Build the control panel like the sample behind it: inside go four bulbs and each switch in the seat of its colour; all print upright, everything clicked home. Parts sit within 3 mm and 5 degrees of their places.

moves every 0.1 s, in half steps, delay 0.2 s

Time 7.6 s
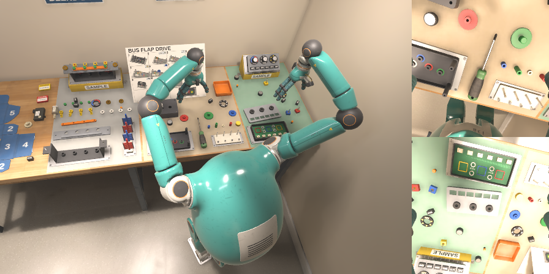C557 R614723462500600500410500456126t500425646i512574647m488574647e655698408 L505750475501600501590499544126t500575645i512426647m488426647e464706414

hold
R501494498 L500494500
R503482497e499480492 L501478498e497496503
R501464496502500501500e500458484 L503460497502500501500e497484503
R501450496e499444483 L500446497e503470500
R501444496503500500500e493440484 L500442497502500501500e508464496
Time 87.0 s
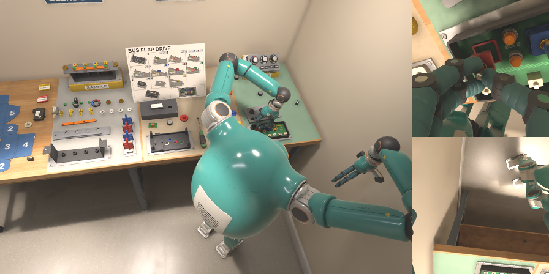C557 R670745369500600500408500462126t500425646i512574647m488574647e657671297 L597790461477597491595520477000t500508645i512494647m488498645e545720500

L507506511501500498500
L503506503509500492500
L497506495519500487500
L493506489523500485500
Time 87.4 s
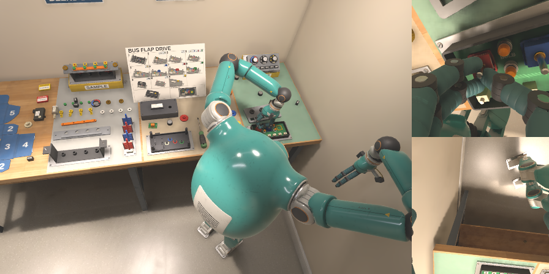C557 R670745369500600500408500462126t500425646i512574647m488574647e657671297 L599792463478597492595520477000t500508644i512494647m488498645e546721500

L493506489521500484500t500495498i500510495
L494506492516500487500
L495504493510500495500
L497502495504500498500
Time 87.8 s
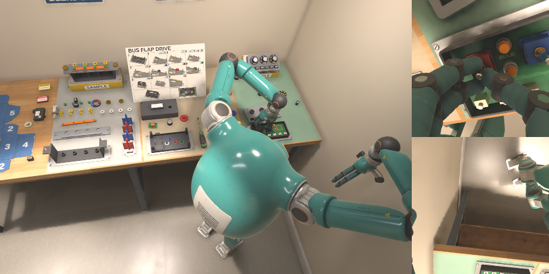C557 R670745368500600500408500462126t500425646i512574647m488574647e657671297 L598793461489599507597512480000t500508644i512494647m488498645e545719500

hold
hold
hold
L500510500
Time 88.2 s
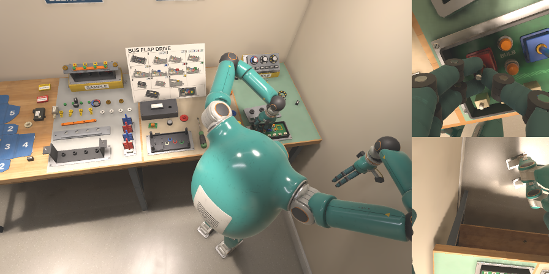C557 R670745369500600500408500462126t500425646i512574647m488574647e657671297 L597793461491599510597511480000t500508644i512494646m488498645e546719500

L500520500
L497526500
L497530500
L496530499t500496499i500509497
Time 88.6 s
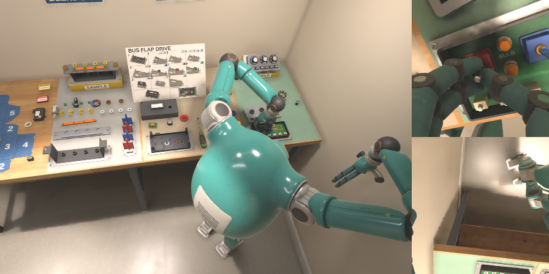C557 R670745368500600500408500462126t500425646i512574647m488574647e657671297 L598794461491599511597511480000t500506643i512493647m488497645e546720500

hold
hold
hold
L494520500
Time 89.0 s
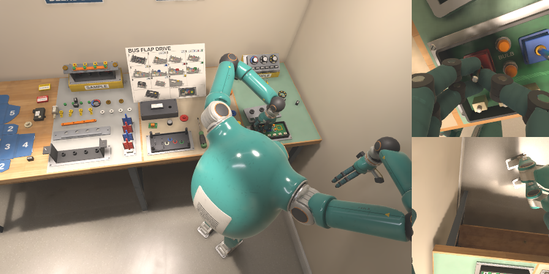C557 R670745368500600500408499462126t500425646i512574647m488574647e657670297 L598794461491599511597511480000t500505642i512492646m488497644e546720500

L494510500
L494500500
L496492499
hold
L498496499i500507498m500501500
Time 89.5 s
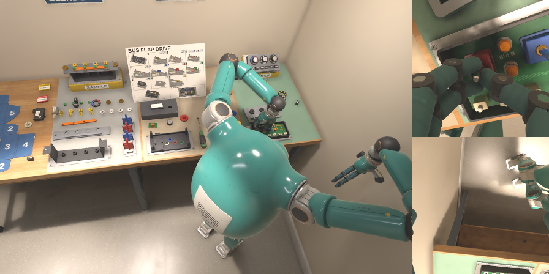C557 R670745369500600500408499462126t500425646i512574647m488574647e657671297 L597794461491599510597511480000t500506643i512493647m488497645e546720500

Lt500493497i500507497m500501499
hold
Lt500494497i500506497
Lt500498499i500502499m500501500
Lt500501500i500499500m500499501
Lt500502500i500498500m500497501
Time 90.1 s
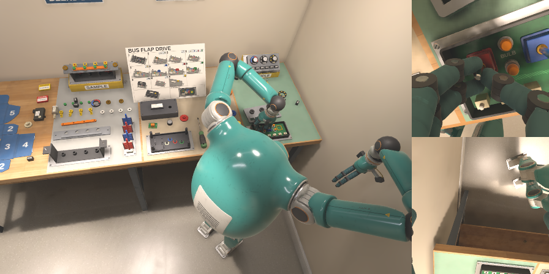C557 R670745369500600500408500462126t500425646i512574647m488574647e657671297 L597793461491599510597511480000t500508644i512494647m488498644e545720500

Lt500503500i500497500m500496500
Lt500504500i500496500m500495500
Lt500507500i500491499m500491501
Lt500505500i500493499m500491501
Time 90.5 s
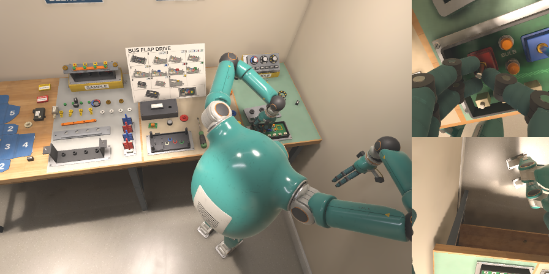C557 R670745369500600500408500462126t500425646i512574647m488574647e657671297 L597793461490599510597511480001t500511645i512491648m488495645e545720500

Lt500503501i500496499m500493501
hold
L500498500
L500484500
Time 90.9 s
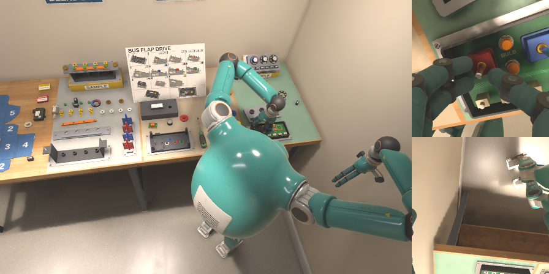C557 R670745369500600500408500462126t500425646i512574647m488574647e657671297 L597793461490599510597511480014t500516645i512484647m488486646e545720500

L500468503500498500500e498474499
L499456504500490500500
L497452510500478500500t500502500i500499500m500498500
L490460533500466500500
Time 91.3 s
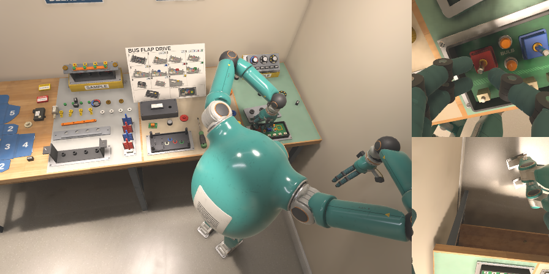C557 R670745369500600500408500462126t500425646i512574647m488574647e657671297 L597788461490599510598511482015t500516646i512484646m488485646e545717500

L483472557499456502500
L479484568497448500500
L478492573498442499500
L476498574500436497500
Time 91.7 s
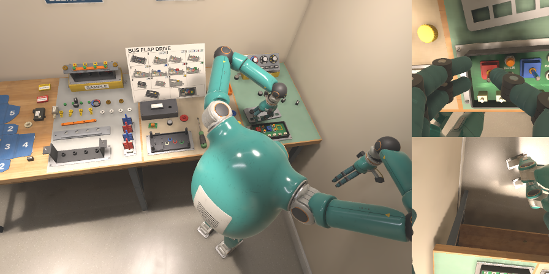C557 R670745369500600500408500462126t500425646i512574647m488574647e657671297 L594780469488599506599511509018t500518646i512483647m488483646e538711501

L476500574501432498500
L476502574500426500500
L478504576500424497500e457492495
L476508574501424498500e461492493
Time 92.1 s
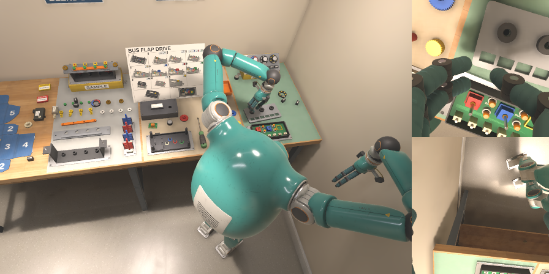C557 R670745369500600500408500462126t500425646i512574647m488574647e657671297 L589779485488599500583510555018t500518646i512483647m488483646e525710501

L476508574501424498500
L476508574501424498500
L475510573501424498500
L476508574503426497500
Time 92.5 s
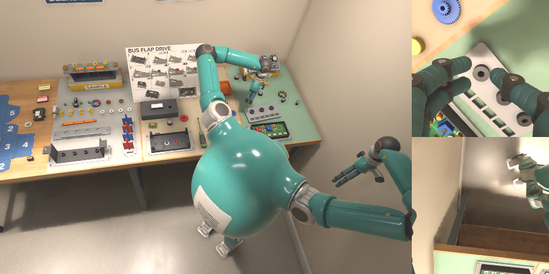C557 R670745369500600500408500462126t500425646i512574647m488574647e657670297 L584781502492599493540509591018t500518646i512483647m488483646e517709500

L476506574503428500500
L477506570503432500500
L480506567503436500500
L481506560503442500500
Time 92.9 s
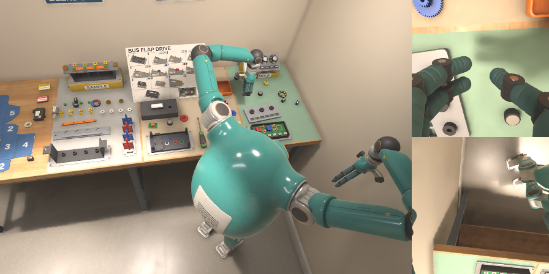C557 R670745369500600500408500462126t500425646i512574647m488574647e657670297 L579782518497600491485509599018t500518646i512483647m488483646e511710499

L483504551503446500500
L486500538503454500500
L490500528503464500500
L494500516501480498500
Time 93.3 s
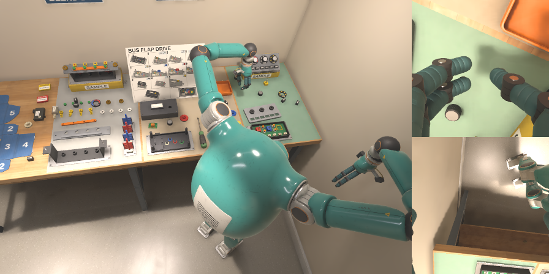C557 R670745369500600500408500462126t500425646i512574647m488574647e657670297 L575783530502600492446508584018t500518646i512483647m488483646e510711499

L499500504500494500500
hold
hold
L500500500 B500500499
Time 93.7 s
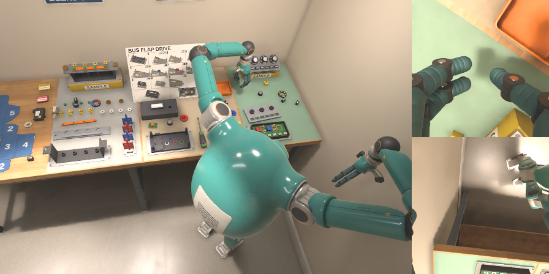C557 R670745369500600500408500462126t500425646i512574647m488574647e657670297 L574783533503600493435507576018t500518646i512483647m488483646e510711499

B499500490
B498500474
B498500457
B497501444
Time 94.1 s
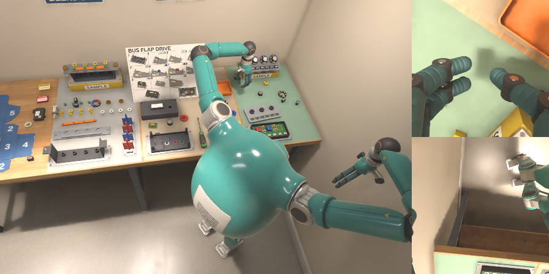C557 R669745366500600500407500464126t500425646i512574647m488574647e656670296 L577783533503600493437507577018t500518646i512483647m488483646e511711499

B496501438
B496500437
B497500444
B498500457
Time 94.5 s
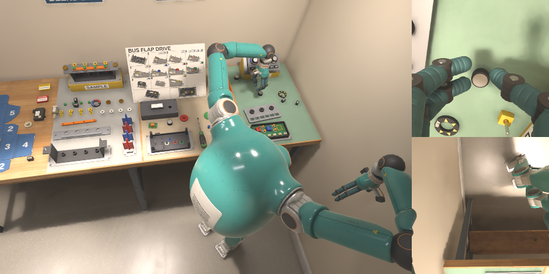C557 R666745348500600500402500480126t500425646i512574647m488574647e642670282 L603783527501600492451507587018t500518646i512483647m488483646e530711505

B498500473
hold
hold
L500500500
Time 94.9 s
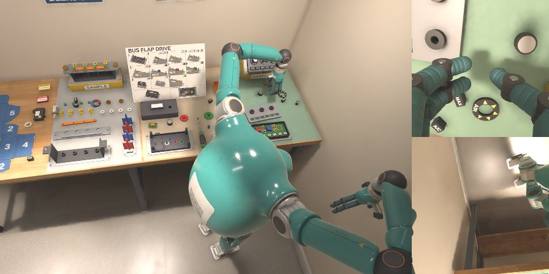C557 R661745336500600500400500491126t500425646i512574647m488574647e628670272 L619783521500600492461507592018t500518646i512483647m488483646e547711508

hold
hold
hold
L500500516500480500500
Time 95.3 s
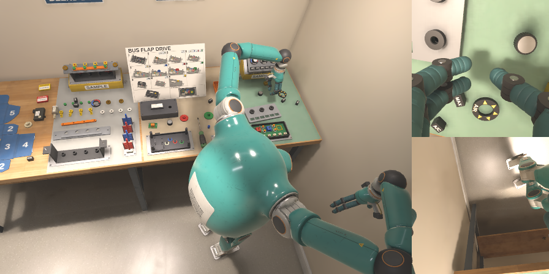C557 R661745336500600500400500491126t500425646i512574647m488574647e628670272 L619783522500600492461507592018t500518646i512483647m488483646e547711508

L499502536500458500500
L500504552500442500500
L500504565502430501500
L501506577502422501500
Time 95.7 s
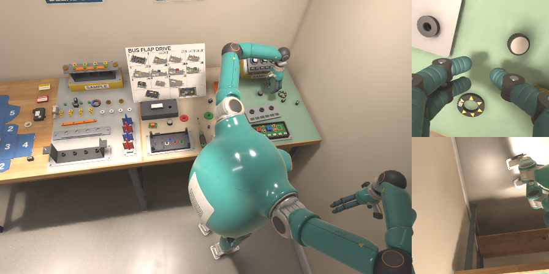C557 R661745336500600500400500491126t500425646i512574647m488574647e628670272 L619783526502600492443507582018t500518646i512483647m488483646e548712508

L501508582501420498500
L501508577501422498500
L500506568502428501500
L500504552502438501500
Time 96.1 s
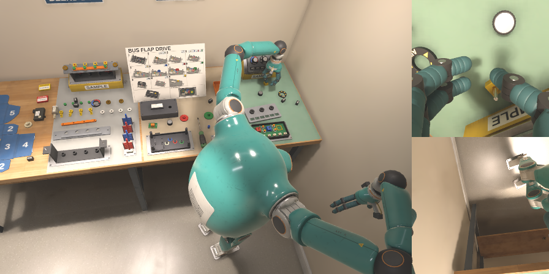C557 R661745336500600500400500491126t500425646i512574647m488574647e628670272 L619785543506600494407508537018t500518646i512483647m488483646e552715508

L502500538503450500500
L500500521503472500500
hold
hold
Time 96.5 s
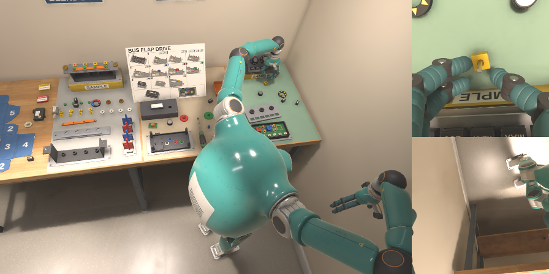C557 R661745336500600500400500491126t500425646i512574647m488574647e628670272 L619785553507600498400507495018t500518646i512483647m488483646e558717507

L500500500500500500500
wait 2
L502512510
L503524518
L503536515
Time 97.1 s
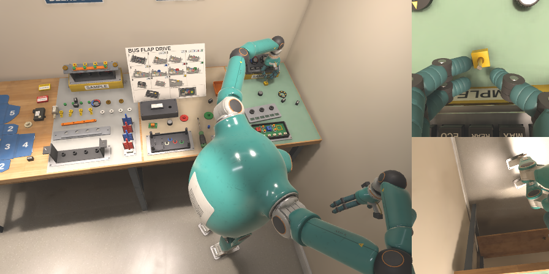C557 R661745336500600500400500491126t500425646i512574647m488574647e628670272 L619786554507600498400507494018t500518646i512483647m488483646e558717507

L502540507
L502536501
L500528500
L500516500
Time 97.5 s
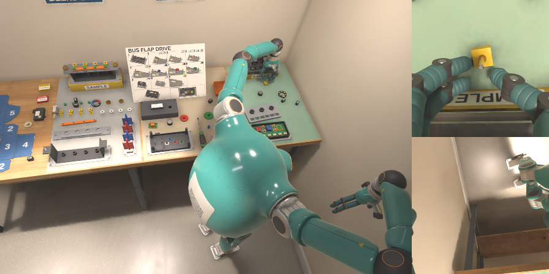C557 R661745336500600500400500491126t500425646i512574647m488574647e628670272 L619793557507600498400507494018t500518646i512483647m488483646e562722506

L500506500
hold
Lt500495500i500504500m500503500
Li500505500m500504500
Lt500495500i500505500
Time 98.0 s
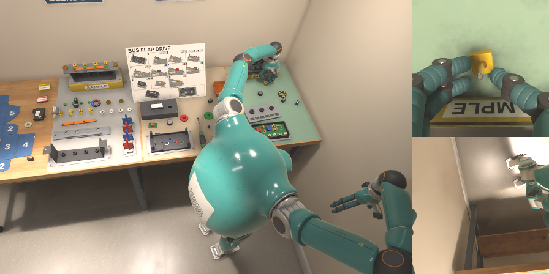C557 R661745336500600500400500491126t500425646i512574647m488574647e628670272 L619796557507600498400507494018t500518646i512483647m488483646e563724506

Lt500495500i500505500m500504500
Lt500495500i500505500m500504500
Lt500495500i500505500m500504500
Lt500495500i500505500m500504500
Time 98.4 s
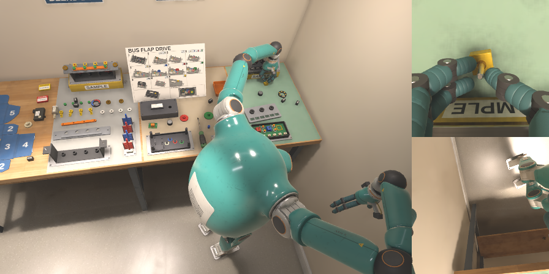C557 R661745336500600500400500491126t500425646i512574647m488574647e628670272 L619796557507600498400507494008t500512646i512489647m488487646e563724506

Lt500499500i500501500m500504501
Lm500504500
Lt500498499i500502499m500500499
Lt500494498i500505498m500501499
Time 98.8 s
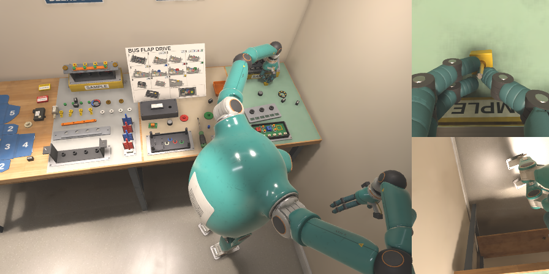C557 R661745336500600500400500491126t500425646i512574647m488574647e628670272 L619796557507600498400507494000t500508646i512492647m488492647e563724506

Lt500491496i500508497m500503498
Lt500490496i500509497m500505498
Lt500492496i500509496
Lt500493497i500510496
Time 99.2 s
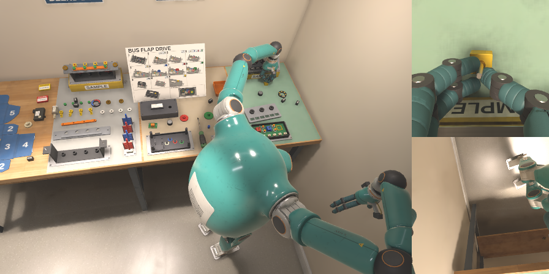C557 R661745336500600500400500491126t500425646i512574647m488574647e628670272 L619796557507600498400507494000t500507645i512492647m488494646e563724506

hold
hold
L500486500
L500472500
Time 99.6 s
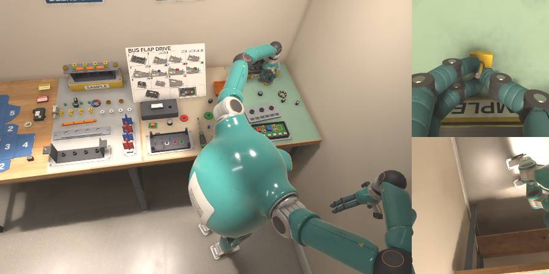C557 R661745336500600500400500491126t500425646i512574647m488574647e628670272 L619796557507600498400507494000t500506645i512492647m488496645e563724506

L500456500502506501500
L501450493502514501500
L503448469500524503500
L506454440502532504500
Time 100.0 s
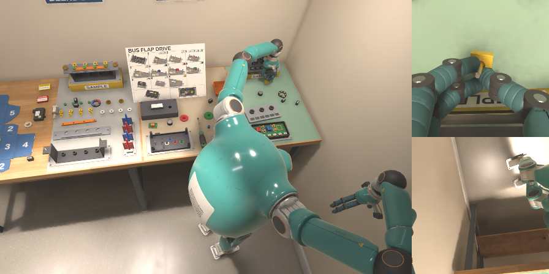C557 R661745336500600500400500491126t500425646i512574647m488574647e628670272 L619791557507600498400507496000t500506645i512492647m488496645e562721506

L509462421505536504500
L508470413505536504500
L509476408503536503500e472468500
L510482404503536503500
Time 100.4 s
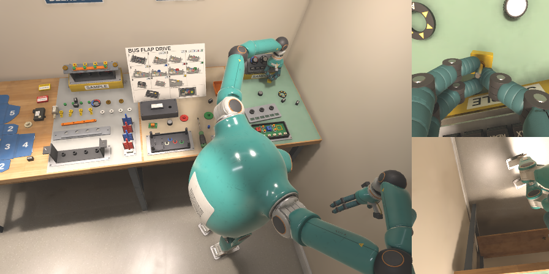C557 R661745336500600500400500491126t500425646i512574647m488574647e628670272 L621781545504600500402504518000t500506645i512492647m488496645e555714507

L512484403503536503500
L510490404502536504500
L509490406503536503500
L510492404504536501500
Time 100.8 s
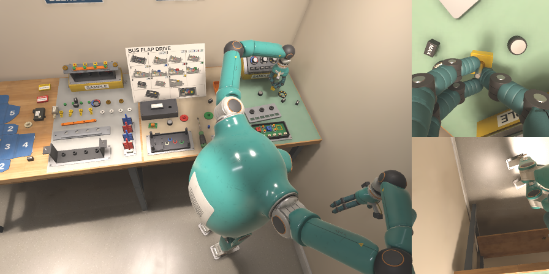C557 R661745336500600500400500491126t500425646i512574647m488574647e628670272 L623777525502600502410501544000t500506645i512492647m488496645e549708507

L510494404503536500500
L510500404502536501500
L509504406503536503500
L511508407504536501500e532496496
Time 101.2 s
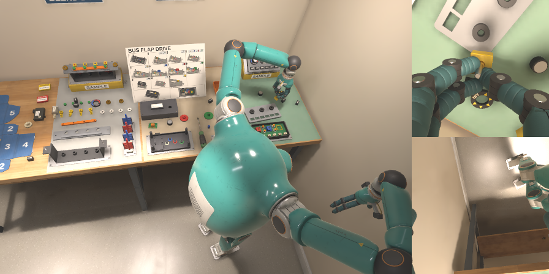C557 R661745336500600500400500491126t500425646i512574647m488574647e628670272 L625775504502600505425498566000t500506645i512492647m488496645e550706507

L511516407504536498500
L510524411504536498500
L508530423504536498500
L505538439503534500500
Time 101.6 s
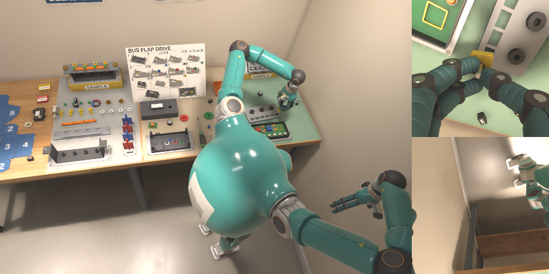C557 R661745336500600500400500491126t500425646i512574647m488574647e628670272 L627777484503600508446495584000t500506645i512492647m488496645e557706506

L502538457503534500500
L502530473504534498500
L502518486501522498500t500494497i500511495
hold
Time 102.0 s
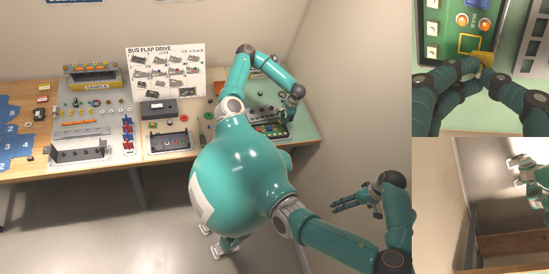C557 R661745336500600500400500491126t500425646i512574647m488574647e628670272 L629784470507599510469492595000t500506645i512492647m488496645e564710505

L500500500500500500500
hold
L500502500
L502514501498498499500
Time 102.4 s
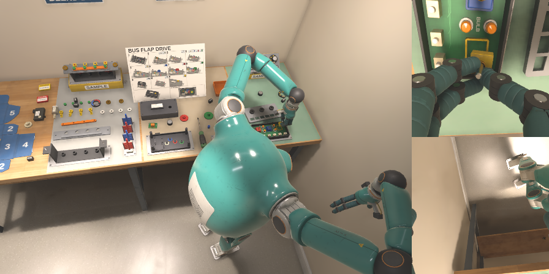C557 R661745336500600500400500491126t500425646i512574647m488574647e628670272 L629787468508599510479492597000t500506645i512492647m488496645e565711505

L502526501496496499500
L498522496
L492512491
L492506488
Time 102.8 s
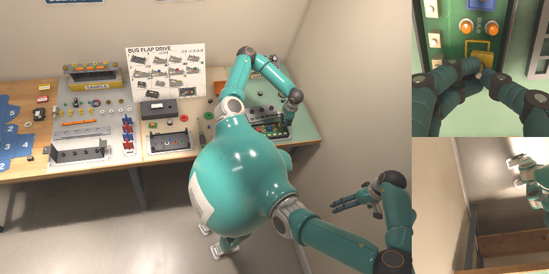C557 R661745336500600500400500491126t500425646i512574647m488574647e628670272 L629789468509599509477493597000t500506645i512492647m488496645e565713505

L493506489
L497506497490500505500
L502508504481500513500e498500499
L505510510476500516500e503502500
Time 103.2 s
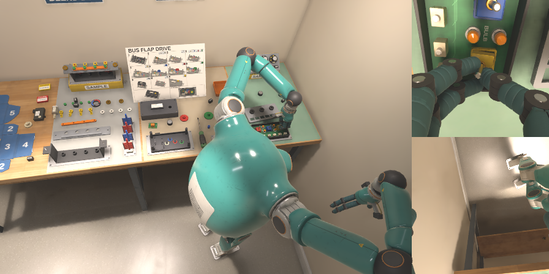C557 R661745336500600500400500491126t500425646i512574647m488574647e628670272 L628791466509599509477493597000t500506645i512492647m488496645e566714505

L506508508476500516500
L506506508482500511500
L505502507489500507500
hold
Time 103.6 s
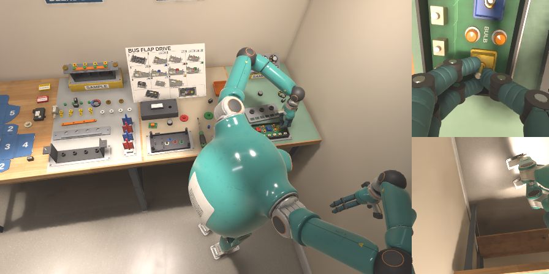C557 R661745336499600500400499491126t500425646i512574647m488574647e628670272 L629793468499600494477506597000t500506645i512492647m488496645e566715505

hold
hold
L500510500
L500520500
